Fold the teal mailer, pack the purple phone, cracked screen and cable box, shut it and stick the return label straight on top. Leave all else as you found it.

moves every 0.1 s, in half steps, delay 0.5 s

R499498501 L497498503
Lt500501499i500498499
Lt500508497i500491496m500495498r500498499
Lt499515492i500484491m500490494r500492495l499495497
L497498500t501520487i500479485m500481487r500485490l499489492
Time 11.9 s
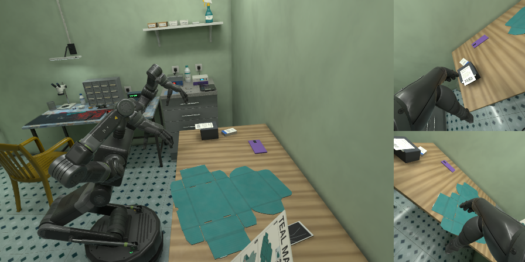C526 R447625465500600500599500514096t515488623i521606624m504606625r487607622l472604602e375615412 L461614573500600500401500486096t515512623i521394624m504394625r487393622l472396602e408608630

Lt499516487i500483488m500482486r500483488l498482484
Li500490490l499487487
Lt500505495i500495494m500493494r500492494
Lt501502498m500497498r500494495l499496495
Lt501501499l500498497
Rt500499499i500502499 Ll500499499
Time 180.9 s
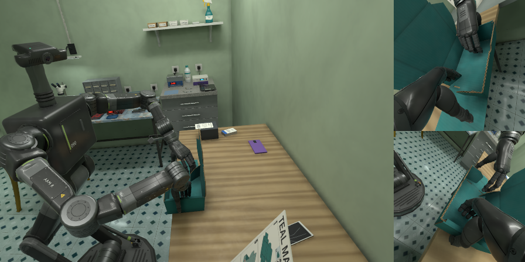C526 R469672423501599488494512599064t515508624i521591625m504584625r488582622l473584609e410621362 L469665473500600500427500568096t515512623i522397625m503394626r487393621l472396603e421601561

hold
Lm500498500
Lm499498500
hold
hold
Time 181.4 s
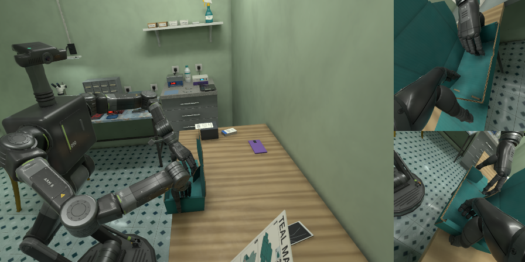C526 R469672423501599488494512599064t515508624i521591625m504584625r488582622l473584609e410621362 L469665471500600500425500566096t515512623i521399626m505394625r487393621l472396603e422601559

hold
L493462499
L483428503500498500500i500496499m499500500r500501500l500499500
L468422522500490500500t500505497i500489495m500495497r500495498l500496497
L453446543500482500500t500511494i500485492m500489493r500490495l500491494
L440466567500474500500t498510494i500487493r500490494
L435482579500468500500t500507496i500491494l500493495
L430502572501466501500i500497498e446498553
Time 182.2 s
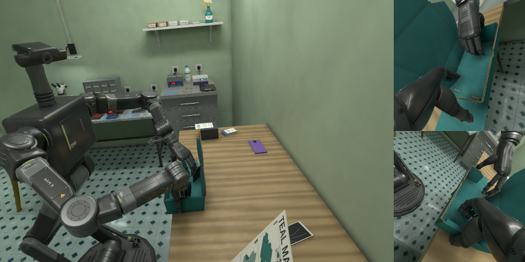C526 R469672423501599488494512599064t515508624i521591625m504584625r488582622l473584609e410621362 L469663471500600500425500566096t515512623i521399626m504393625r487393621l472396603e422600560

L427522552501464501500e458510537
L424544530500462500500e476528516
L422560511499462499500
L422570503500462497500m500501501
L426572501500462497500
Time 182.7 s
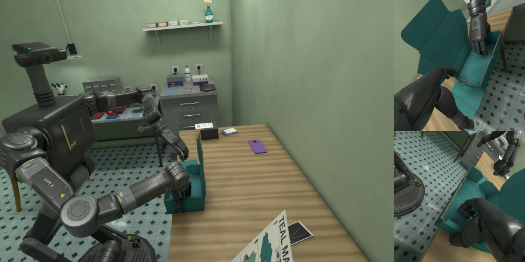C526 R469672423501599488494512599064t515508624i521591625m504584625r488582622l473584609e410621362 L457650484501600500415501552096t514522617i521383618m504382618r487383615l472387596e412595572

L445578499498470493500
L467584496500478489500e498570470
L489590495500486483500e495564470
L503594494500490480500e492562470
L510594496500492480500e490560473
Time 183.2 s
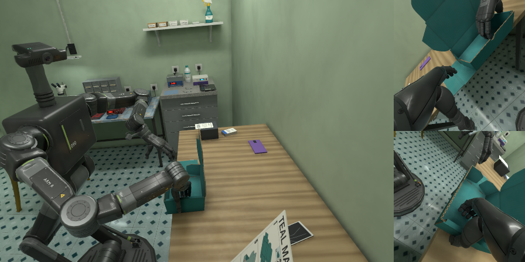C526 R469672423501599488494512599064t515508624i521591625m504584625r488582622l473584609e410621362 L438661491503600499403503522096t515523617i521383618m504382618r487382615l472386595e406604576

L518580495501494482500e491550475
L532550498500496489500e498524484
L545520502e506500494
L535502504e507492501
Le504494501
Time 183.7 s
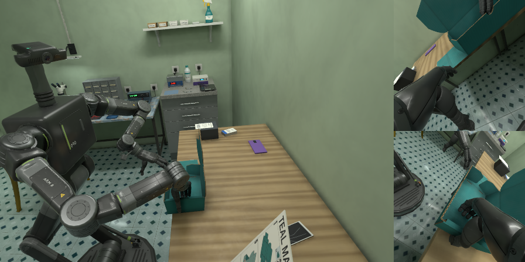C526 R469672423501599488494512599064t515508624i521591625m504584625r488582622l473584609e410621362 L431683491514599500401514503096t515523617i521383618m504383619r487382615l472386595e405621569

hold
Lm500499499
hold
L500486506500502503500
L499462516500504506500
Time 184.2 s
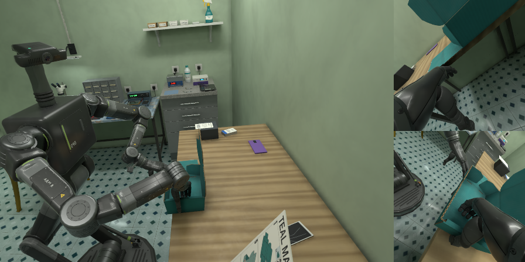C526 R469672423501599488494512599064t515508624i521591625m504584625r488582622l473584609e410621362 L439694491522597500403522500096t515523617i521383618m504383619r487382615l472386595e405627566

L499442521500506511500t500498501i500502501r500502501l500502501
L500434523502508516500t500493503i500505502m500502500
L502434518502512518500t500483506i499510504m500505501r500503503l500503502e498434537
L504434513502516521500t501470507i499516505m500508502
L507442513502524521500t502462505i499520505m500510502
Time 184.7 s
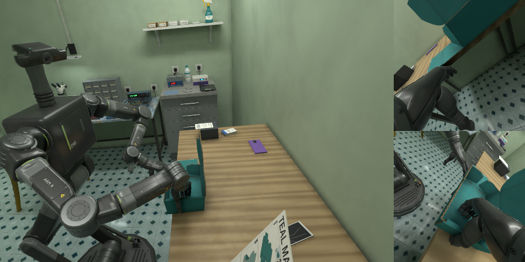C526 R469672423501599488494512599064t515508624i521591625m504584625r488582622l473584609e410621362 L439694491522598500402522501096t515523617i521383618m504383618r487382615l472386595e405626566

L510452515502532516500t502469502i500516504m500508502
L514460520502538507500t500525495i501487497m500495501r500501500l500501501
L516464521501540504500m500489500l500500501
L519468518500540503500t499530495i501487497m500492501r500503501l500503502
L523470514499540501500t499509498
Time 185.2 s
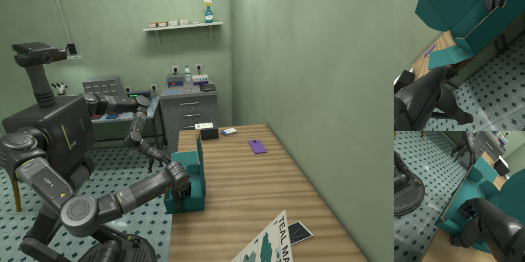C526 R469672423501599487494513599064t515508624i521591625m504584625r488582622l473584609e410621362 L438679496508600500401508509096t515507622i521393622m504389620r487385617l472389597e404612575

L526474508499540499500i500501501
L528476505499538499500m501501501r500501501
L530478504497538497500m500502501l499498499e496472504
L530478504497540497500m500503500e501468501
L533476501497540497500t500496502i500502501m500504501r500504502l499501500
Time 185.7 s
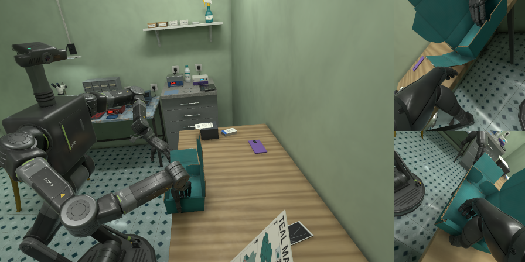C526 R469672423501599488494513599064t515508624i521591625m504584625r488582622l473584609e410621362 L441669501500600500408500540096t516515621i521389621m504386622r487387618l472390598e397599584

L535474495499538499500t500488503i500507502m500506501
L538472487499538499500t501474504i499515504m500509501
L542470480499540499500t501465503i499519504m500511501
L543470475499540499500t500505499i500499500m500502500r500504500l500500501
L545472474499540499500t500517498m500497500r500503500
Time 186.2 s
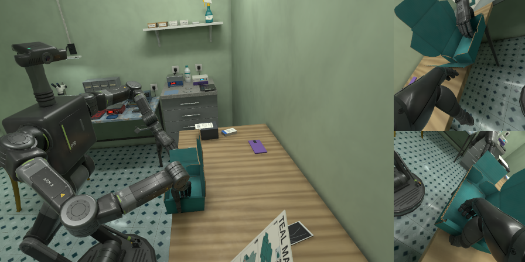C526 R469672423501599487494513599064t515508624i521591625m504584625r488582622l473584609e410621362 L448663503502600498427503569096t515516621i521391623m504389624r487389620l472394601e394591586

L541476472497540500500t500521498m500494500l500502501
L535482470496540499500m500496500
L531486468496538499500i500499500m500497500l500501501
L529488467496538499500l501502501e545508460
L525488463496528499500t500498500i500502500m500501499r500502500l500502501e542504460
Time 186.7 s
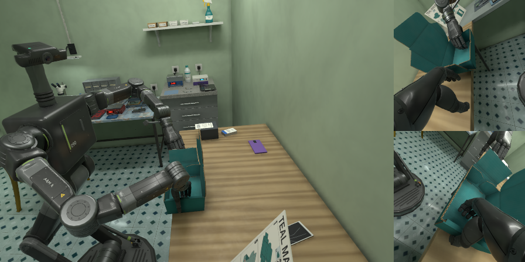C526 R469672423501599488494513599064t515508624i521591625m504584625r488582622l473584609e410621362 L457656499502600496454504589069t515488626i520407627m504402625r487394621l472396602e401587582

L516486460499514499500m500502499l500501501
L509486459t500497500i500503500m500504499r500504500l500498499
L506486459t500492501i500505501m500501500l500501501
L505492460499500499500t500480502i500511502m500503501r500504500l500504502
L504502465497500500500t501469501i500516502m500506501l500504502
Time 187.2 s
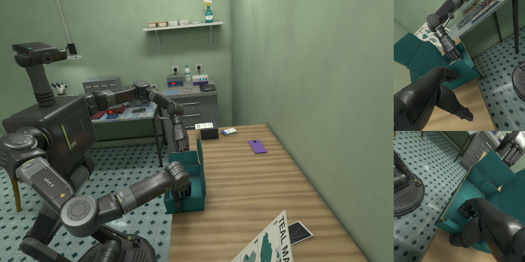C526 R469672423501599488494512599064t515508624i521591625m504584625r488582622l473584609e410621362 L466652492501600492487508599096t515509624i521397625m504396626r487396621l472398603e412590573

L502510472494500500500t501471498i500515500m500507500r500505500l500505502
L501514473494500500500t501471494i500517498m500508499
L502516475496500499500t499513499i500499498m500506499r500510500l500510503
L501518476497500500500t499527501i500488499m500499500r500504500l500502501
L501518479497500500500t499520502i500495500m500505501r500512500l500508502
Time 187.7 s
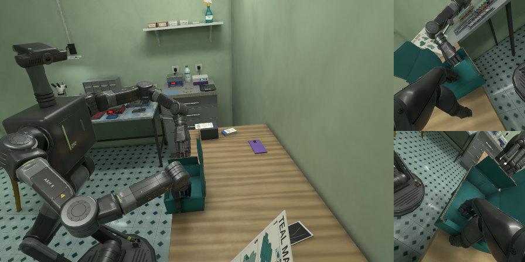C526 R469672423501599488494513599064t515508624i521591625m504584625r488582622l473584609e410621362 L469649482501600491493509599079t515499625i521405626m504404626r487401621l472400605e419589566

L501520479t500510500i500493500m499499501r500502500l501500501
L501522482t500501499i500496500m499501500l501502501
L501522484r500496500
L501522484503500500500t500498500i500502500m500501500r500501500l500504500e510500484
L501522487506500500500t500489500i500508500m500502500
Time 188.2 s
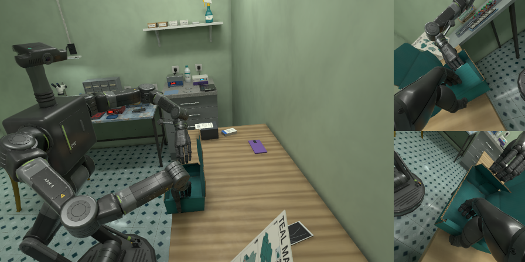C526 R469672423501599488494512599064t515508624i521591625m504584625r488582622l473584609e410621362 L470652476501599487493513599052t515484625i521419625m504415625r488412621l472409608e421592563

L501522490508500500500t501478498i500514499m500505500r500505500l500505500
L500524494510500501500t502465492i500520497m500509499r500503500
L500524497513500501500t502475494i500516497m500509499r500505500l500504500
L500524503514500503500t499512502i500497501m500498502l500503500
L499528501514500503500i500494502m500497502r500505500l500504500
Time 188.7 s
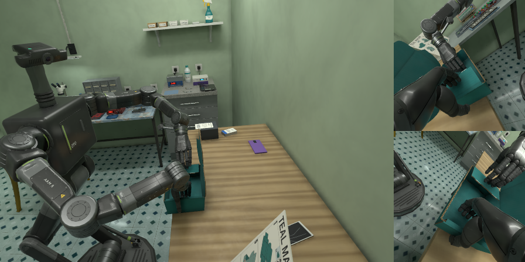C526 R469672423501599488494512599064t515508624i521591625m504584625r488582622l473584609e410621362 L470657471501599486493514599061t515492624i521414625m504418625r488414622l473412609e423595560

L499534501516500501500t498517503i500492502m500496502r500503500
L497536503516500501500t500503500i500498500m501501500r500503500l500503500
L496540501516500501500t500497500i500501500m501502500l500502500
L496536501513500501500m500503500
Li500502500m500503500
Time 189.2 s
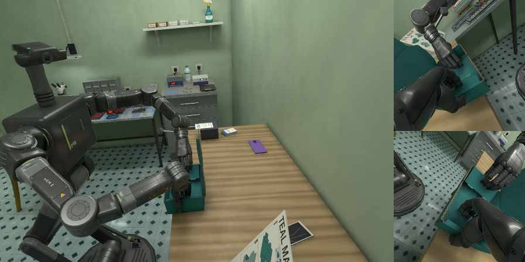C526 R469672423501599487494513599064t515508624i521590625m504584625r488582622l473584609e410621362 L470661470501600494493506600027t516471622i521430624m504427624r488421622l473419609e425594556

Li500502500
L499500501m500502500
hold
Lt500497500i500504500r500503500l500502500
L501500501497500500500t501492499i500505499m500503499r500507500l500507500
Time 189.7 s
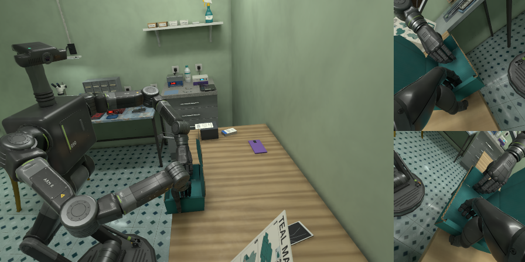C526 R469672422501599488494512599064t515508624i521591625m504584625r488582622l473584609e410621362 L469670471499600506493494600043t515482625i521423626m504424626r488425622l473423609e428594551

L503502503496500499500t501484497i500509498m500505499
L501502504494500500500t502474492i500515496m500507498e497502506
L501502504494500500500t502475491i499515496m500507498r500504499
L503500503494500500500t503473488i499516495m500507497r500505499
R496516496 L503500500493500499500t503473487i499517494m500507497r500505499
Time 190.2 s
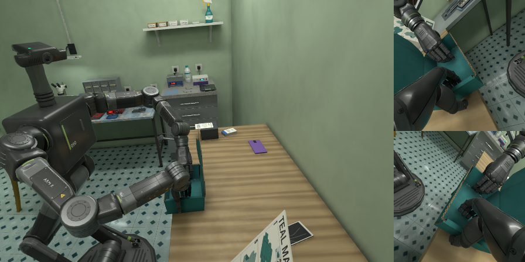C526 R469672422501599488494512599064t515508624i521591625m504584625r488582622l473584609e410621362 L469671471500600507493493600040t515481625i521425626m504426626r488425622l473423609e428594550

R497504497 L504500499t504471486i500520493m500510497r500505499l500502500
R497488497 L503498497496500499500i500518494m500509499r500504499l500506500
R497466500 Lt503475488i499515496m500506500r500503499l500507500
R497442503 L499496496i499516495m500506499r500503500l500506500
R497426503t500498500i500498500m500504500r500507500l500505500 Lt503473487i499518494m501508498l500504500
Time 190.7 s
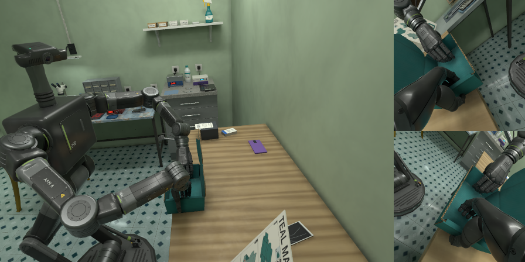C526 R469672423501599488494512599064t515508624i521591625m504584625r488582622l473584609e410621362 L469672472500600503493497600016t516465621i521434624m504432624r488433621l473430609e427596552

R497420503t500496500i500499500m500506500r500508500l500508499 L496498501t503472485i499519493m501509497l500504500
R499420501t500495500 L497498503t504471484i498519492m501510496r500503499
R499426501m500502500 L497498503t504470484i499520492m500511496l500503500
R497452500t500499501l500500501
R497478500t500501501 L499498501
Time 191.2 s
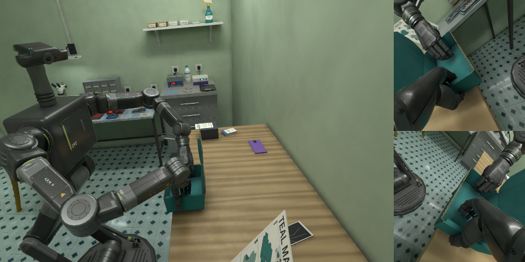C526 R469667422501599485494515599064t515508624i521590625m504584625r488582622l473584609e411619361 L470672472500600500493500600004t516459620i521440624m504439623r488438620l472437609e426597553

Rt500502500
Rt500502500 Lt503471484i499521491l501502499
Rl499502499 L497502500
L497504500
Lt503471484m501511494l500501500
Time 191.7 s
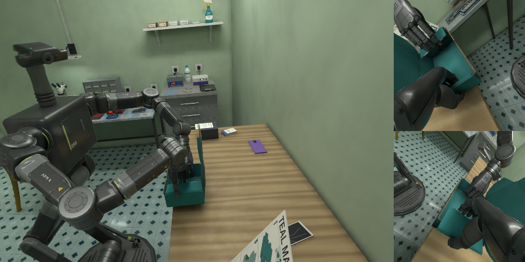C526 R469649422501599485494516599073t515502624i521589625m504589625r488590622l473592608e414612361 L470672472500600500494500600003t516459622i520441624m504441624r487440620l472441609e426597554

hold
hold
L499510501
L499514501
L499518501t502472484m500511494
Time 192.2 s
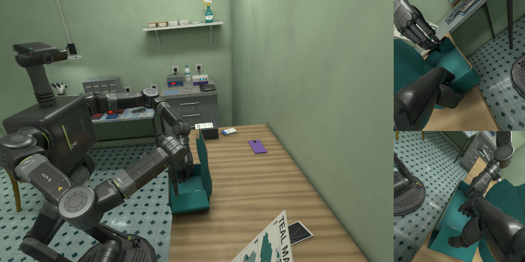C526 R469649422501599484494516599071t515504625i521589625m504589625r488590622l473589609e414611361 L470672472500600500494500600003t516458621i518440625m504441624r487440620l472442609e426597554

L499522501
L499522501
L499522501t504469482m501508497r501502500
hold
hold
R506500497503498500500t500499500i500501500m500501500r500501500l499504499
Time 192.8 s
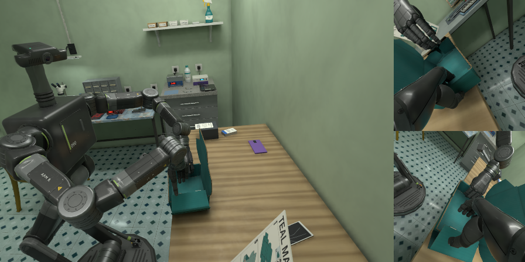C526 R469649422501599484494516599070t515504625i521589625m504589625r488590622l473588609e414611361 L470672472501600499494501600003t516459621i518441624m504441623r487441620l472442609e426597554

R524500481516496501500t500493500i500507500m500507500r500507500l500507497
R543502467528492502500t500489499i500509500m500512500r500511500l499512495
R549510455535490504500i500508500r500510500
R542522454535492504500t500495500i500506500
R528542460533496504500
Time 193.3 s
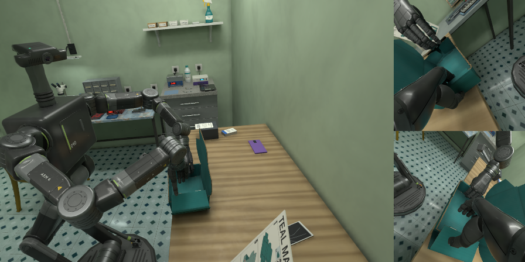C526 R469649422501599484494516599071t515504625i521589625m504589625r488590622l473589609e414611361 L470672472501600499494501600002t516459621i518441624m504441623r488441620l472442609e426598554

R512556473527498504500i500501500
R503556494524500504500
R499538513520500503500t500502500i500498500m500498500r500498500l500498501e496522510
R496514527514500503500t500505501
R496494533510500501500t500516503i499492502m500494501r500495500l500497502
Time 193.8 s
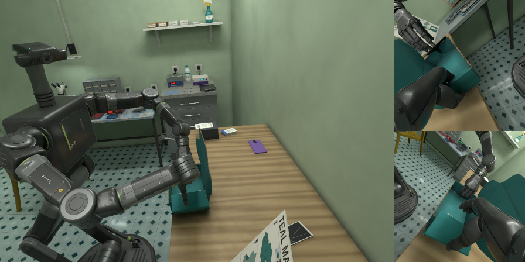C526 R478652414499600510487490599094t515492624i521601626m504601625r488602622l472601604e414614362 L470672472501600499494501600002t516459621i518441624m504441624r488441620l472442609e426598554

R498486528t500499500i500497500m500496501r500497500
R497492520499500499500t500508501i500496500m500497500r500495500l500496502
R499496513496500499500t501520501i500492501m500495500l500498501
R500498511494500500500t501528501i500489502m500494500
R500498508494500500500t502535497i499484501m500492500
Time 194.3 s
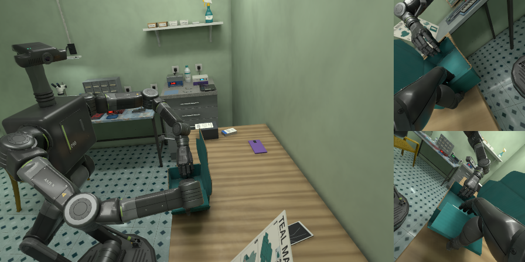C526 R478661416496596527487472595090t515495625i521599626m504599625r488600622l472599605e413620365 L470672472501600499494501600003t516459621i518441624m504441624r488441620l472442609e426598554

R500498508t502524496
R500498508497500500500t502523496
R499500513t502518497
R499502513499498499500t500485497i501509497m500499500r500492500l500493502
R499502510t500496497i501497497m500487500r500482500l500484503
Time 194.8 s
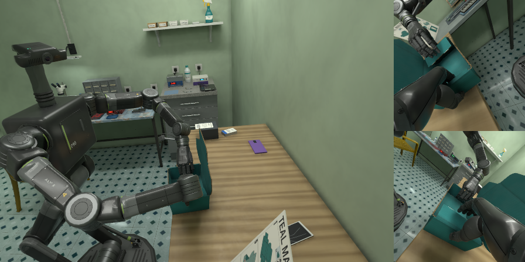C526 R478659421497597526487474596059t515515627i521586628m504591626r488594622l472595607e413621366 L470672472501600499494501600003t516459621i518441624m504441623r488441620l472443609e426598554

R500504506500500500500t500492496i501501498m500493499r500487500l500490502
R501504496499500501500t500494499m500499500r500501500l500498500
R501504493497500500500t500501500m500502500r500501500l500501499
R501504493493500499500t500500501r500497500l500499499
R503510491486500497500t501515500i500494500m500495499r500491499l500493500
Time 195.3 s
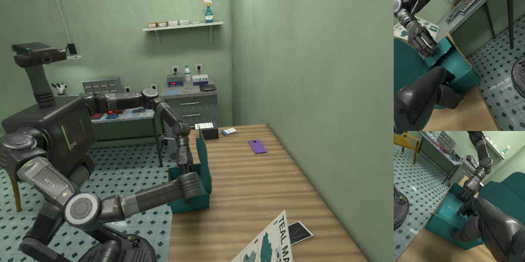C526 R478659421497597523487477596055t515514625i520581626m504586626r488590622l472590609e413620366 L470672472501600499494501600003t516459621i518441624m504441623r488442620l472443609e426598554

R503518489480500497500t502530495i499485498m500491498
R503526489477500498500t504544488i499478495m500487497l500495500
R500534489477500498500i500482496
R496540499476500496500t502524492i500484496m500489498r500496500l500496500
R493546510475500498500t501509498i500492499m500494500r500491500l500492500
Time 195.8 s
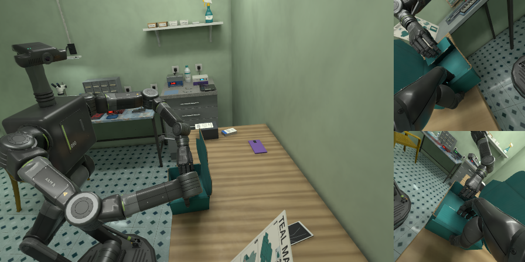C526 R478661420498598519487481597057t515509624i521580625m504581625r488580622l472582609e413620366 L470672472501600499494501600002t516459621i518441624m504441623r488441620l472443609e426598554

R493536513482500499500t500499502i500499501m500498501r500491500l500491500
R496526510t501497502i500503501m500503502
Rt501496502i500505502m500504502
Rt501496501i500506501m500504501
Rt500500501i500500501m500499501r500496500l500496500
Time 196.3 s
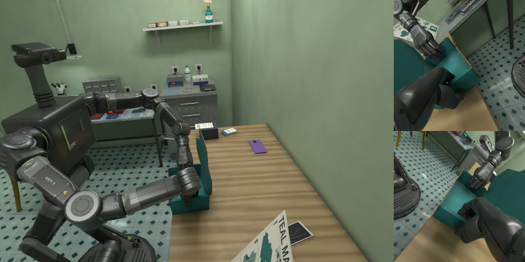C526 R478667416501600499487501599010t516537619i521560622m504564622r488573621l472574609e414619366 L470672472501600499494501600003t516459621i518441624m504441623r488441620l472443609e426598554

Rt500500501i500499501r500495500
Rt500499501r500498500
Ri500498500m500498500l500497500
Rt500501500m500498500l500497500
Rt499500500i500499500m500499500r500501500l500499500
